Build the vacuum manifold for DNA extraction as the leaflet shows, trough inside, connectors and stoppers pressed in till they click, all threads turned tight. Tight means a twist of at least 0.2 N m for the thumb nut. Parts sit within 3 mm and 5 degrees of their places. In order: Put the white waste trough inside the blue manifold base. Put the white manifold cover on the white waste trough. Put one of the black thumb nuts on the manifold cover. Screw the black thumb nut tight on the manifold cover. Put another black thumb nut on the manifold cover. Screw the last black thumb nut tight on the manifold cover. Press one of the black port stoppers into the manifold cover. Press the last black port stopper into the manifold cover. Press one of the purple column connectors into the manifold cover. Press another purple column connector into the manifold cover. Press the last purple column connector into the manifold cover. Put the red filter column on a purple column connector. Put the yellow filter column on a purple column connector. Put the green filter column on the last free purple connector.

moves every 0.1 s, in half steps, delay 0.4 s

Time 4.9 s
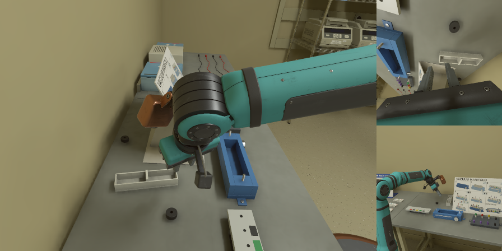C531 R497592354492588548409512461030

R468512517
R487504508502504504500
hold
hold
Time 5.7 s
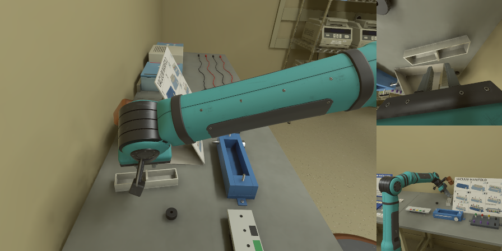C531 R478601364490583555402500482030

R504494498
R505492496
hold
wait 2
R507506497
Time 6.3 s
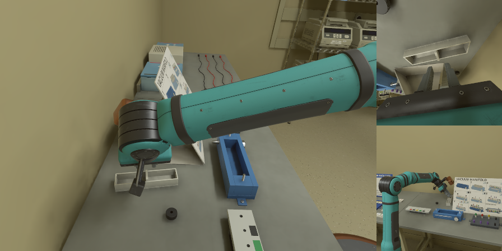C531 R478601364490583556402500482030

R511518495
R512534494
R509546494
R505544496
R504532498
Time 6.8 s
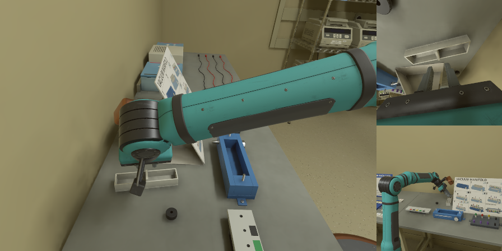C531 R478601364490583556402500482030

R504516498
R502506497500500503500
R501500498
R501498498499500502470
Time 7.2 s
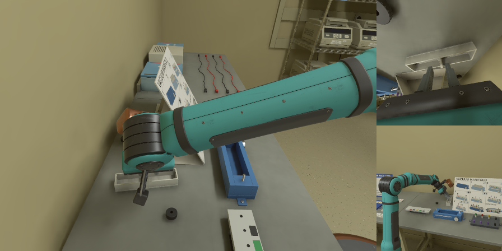C531 R480608363490582556402500482030

R503496500500500500500
hold
hold
hold
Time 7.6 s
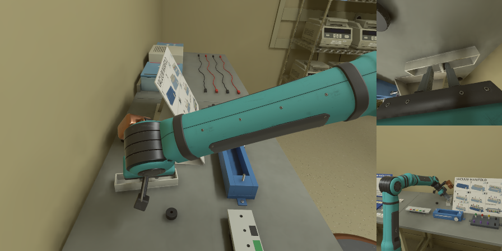C531 R480610363489582556402500482030

hold
R501484498
R505470496500498500500
R516452487498494499500
R533442477497488498500
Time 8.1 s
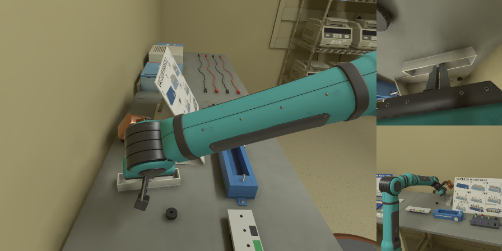C531 R480610363490582556402500482005

R554446462493478495500
R573454449492470494500
R587464439489462495500
R595472435489458495500
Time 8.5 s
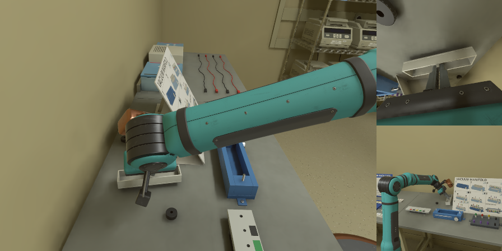C531 R481606362489583555402500480005

R595476442489458495500
R591478454491456496500
R583478480491456496500
R577476505492456497500
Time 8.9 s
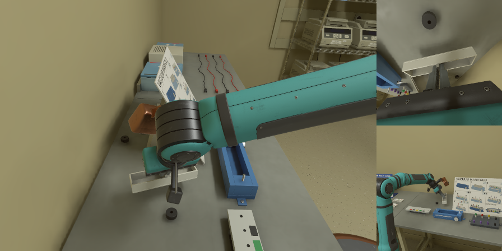C531 R493599354482585549407502464005

R570476530494456498500
R564476545494456501500
R562476551496456502500
R560476554498456503500
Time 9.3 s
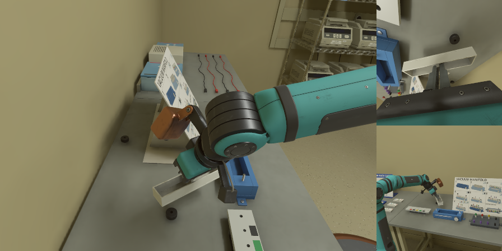C531 R508595348473589538421502439005

R560474554499456504500
R558474556501456506500
R561474556501456506500
R561474556503456507500
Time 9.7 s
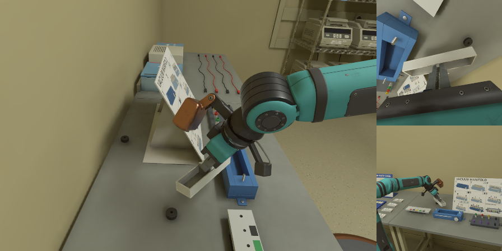C531 R518591356464589527439499421005

R561474556504458508500
R561474556503458510500
R558476556505458511500
R557478555505458511500
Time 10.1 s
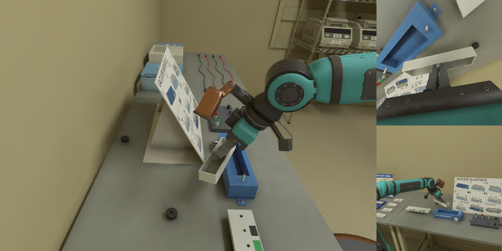C531 R528588365456588517461498408005

R551488549507462510500
R543498540506470509500
R530510526505480506500
R518520515502488504500
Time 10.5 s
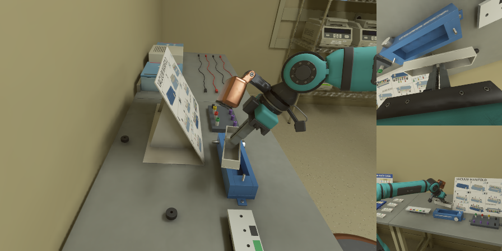C531 R536584373449586508481498402005

R510522507
R505516503
R504508501
hold
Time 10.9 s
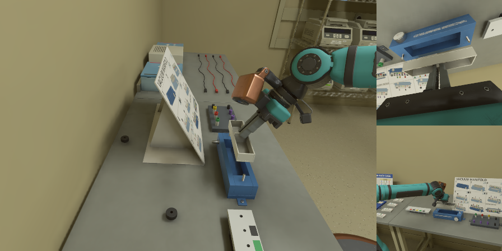C531 R542585380444583502497500400005

hold
hold
hold
hold
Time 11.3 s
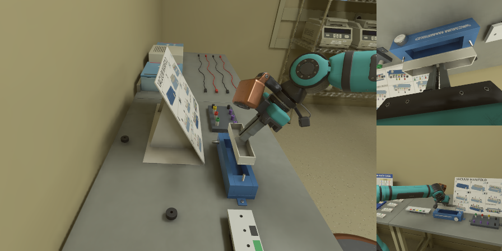C531 R543588380444583501499500400005

R501498498
R500500500
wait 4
R500504500
R496510502500498503500
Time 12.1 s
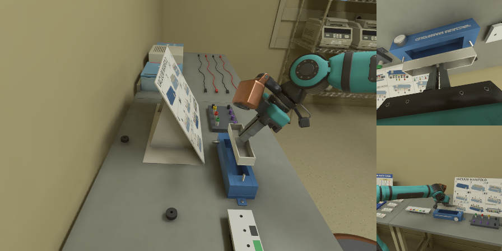C531 R543588380444583501499500400005

R491522506
R490532507499498504500
R493536507
R497536505
R499530502
R501526498
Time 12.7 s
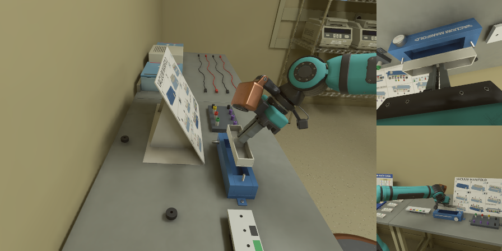C531 R542590381443582500500500400005

R501518498
R503510500
R503506500
hold
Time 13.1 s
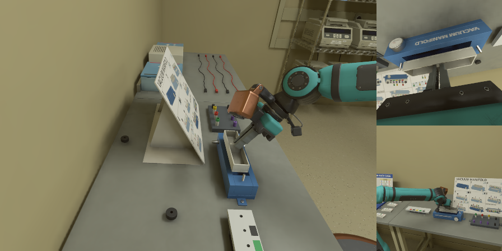C531 R541596382442581500500500400005

hold
hold
R502502501
R502502501501502496500
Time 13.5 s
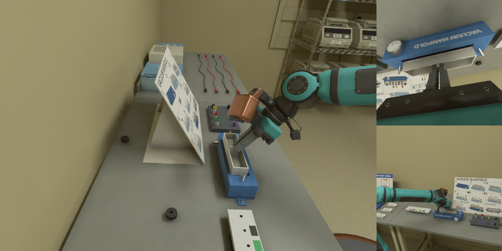C531 R541598382441581500500500400005

hold
R502506501501502496500
R502510501
R502514501
R502516501
hold
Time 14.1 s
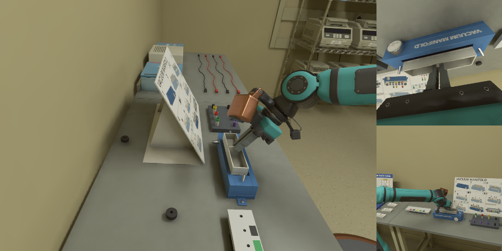C531 R541598382442581500500500400005

hold
R499514502
R499512502500500493500
R499510502
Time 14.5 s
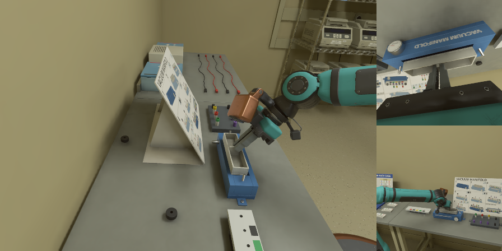C531 R541598382441581500499500400005

R498510503500500493500
R498514503
R499520502
R499522502
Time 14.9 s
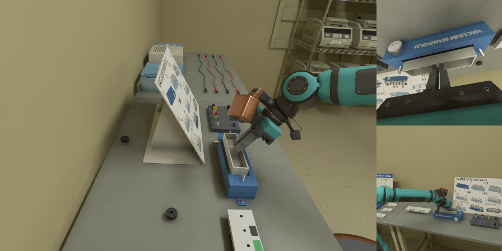C531 R541598382442581501499500400005

R499524502
hold
R496524502
R496522502
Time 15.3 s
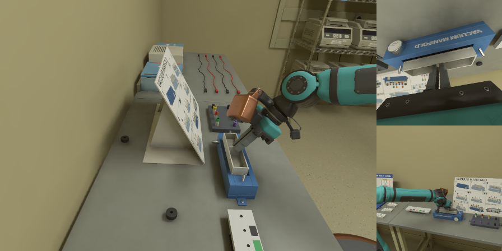C531 R541598382442581501500500400005

hold
hold
R496514502
R499506502500502493500
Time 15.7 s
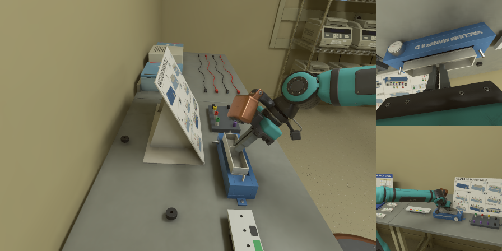C531 R541598382442581501500501400005

R503500502500502490500
R509494501500502490500
hold
hold
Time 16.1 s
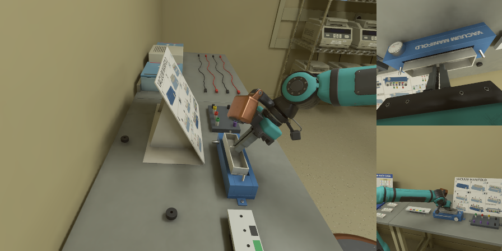C531 R541598382442582501500500400005

hold
hold
hold
R503496500500498497500
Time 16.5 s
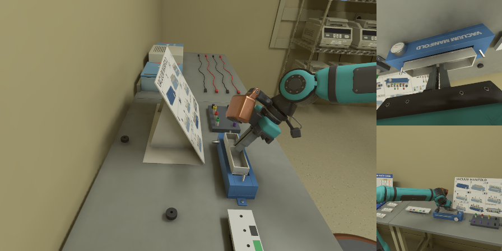C531 R542598382446584501499500400005

R504494498500498490500
R504496498499498487500
R504502498
R503506500
R503510500
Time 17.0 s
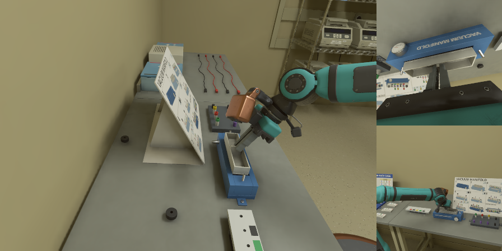C531 R542598382447585501499500400005

R503512500
R503512500
R501512498
R501512498
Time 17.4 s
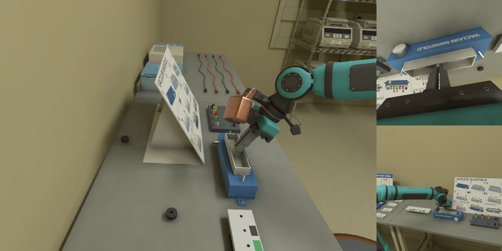C531 R542599382452588500500500400005

R501512498
R503512500
R503512500
R503512500
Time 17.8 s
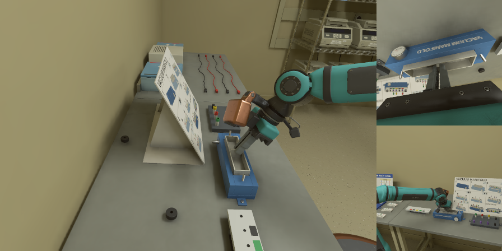C531 R542601382452588500500500400005

R503512500
R501512498
R501512498
hold
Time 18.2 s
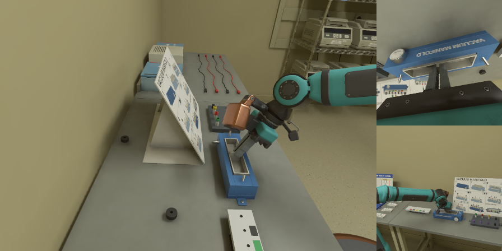C531 R542604382452588500500500400005

R503504500
hold
hold
hold
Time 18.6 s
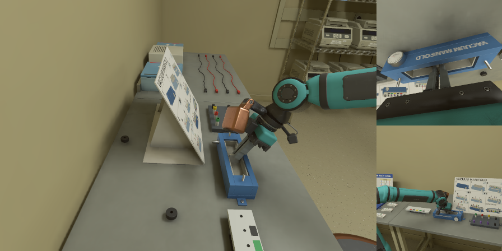C531 R542606382452588500500500400005

hold
R501500498500500500517
hold
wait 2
R503496500
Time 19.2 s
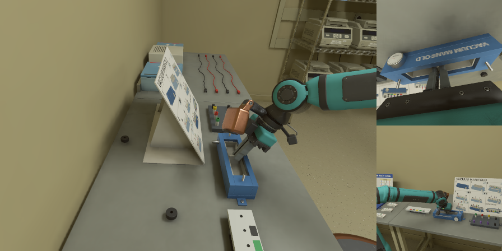C531 R542606382452588500500500400005

R503484500
R504468498
R502444494503498500500
R501426488504494498500
R498426474508488496500
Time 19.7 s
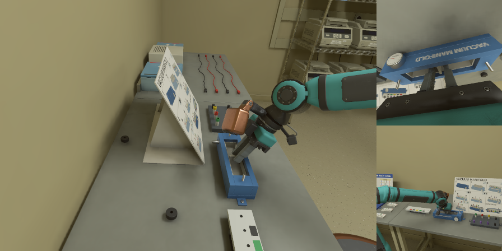C531 R542607382452588500500500400022

R499440460510480493540
R498464444514470490540
R496482433516464487540
R495492428519460487533
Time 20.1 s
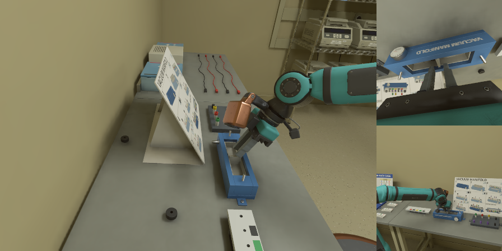C531 R542600381452588500501501400022

R494498422518458486500
R494500422518456486500
R494500422516456484500
R495500423516456484500
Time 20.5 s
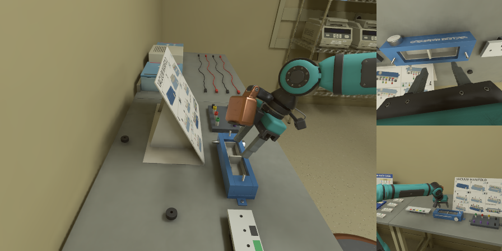C531 R542593373457590501515508402066

R495500423513456485500
R495500423513456485500
R495500423510456485500
R495500423510456485500
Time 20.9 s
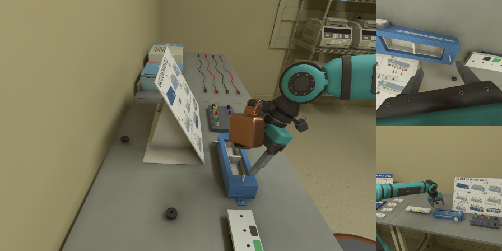C531 R540593359465594501543517411081

R495500423509456484500
R494500422509454484500
R494500422509454484500
R494498422508454486500
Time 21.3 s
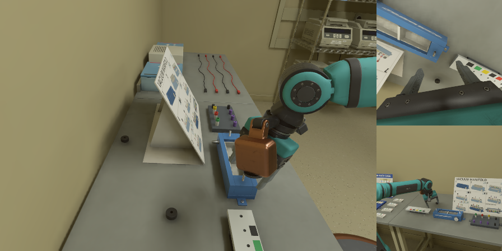C531 R539593348472596501562519424081

R495498423506454485500
R495500423504454483500
R495500423503454485500
R494500422503454485500
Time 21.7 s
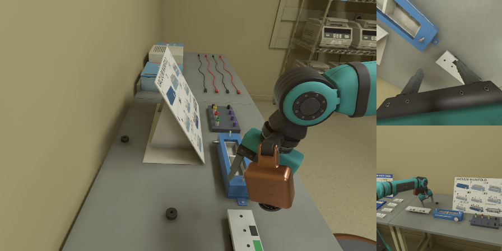C531 R538593335481598501581516444081

R495500423503454485500
R496506429500458486500
R498512437499464487500
R498522454499472492500
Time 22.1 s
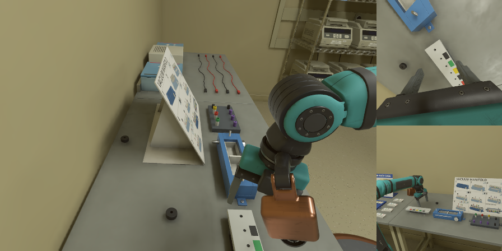C531 R537593321490600501595510471081

R499528470499482494500
R500528483500490497500
R500520493
R501512498
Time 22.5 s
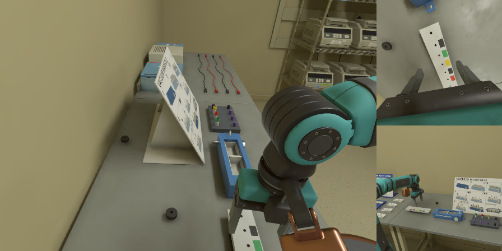C531 R537595311497600501600503491081

hold
hold
R503498500
hold
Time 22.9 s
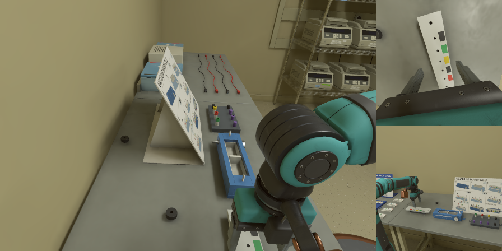C531 R536599307500600501600500500081

hold
R503514500
R506530499
R507552497
R507560497
R506554499
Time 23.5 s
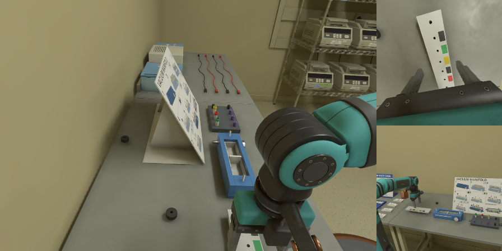C531 R536600307500600500600500500081

R503538500
R503520500
hold
hold
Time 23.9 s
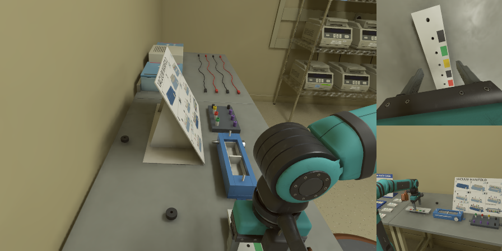C531 R537608307500600500600500500081

R500498500498500499460
R500498500498500499460
R500498500500500500460
R503498500500500500490
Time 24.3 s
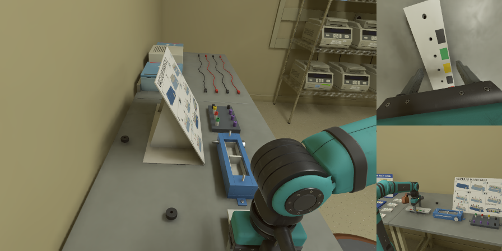C531 R537612307500600500600500500081

R503498500500500500490
R502498501500500500490
hold
hold
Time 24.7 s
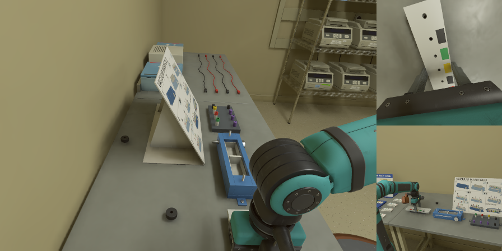C531 R537612307500600500600500500058

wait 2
R503484500
R502468501
R504442505
R504426515
R505422538
R505430565
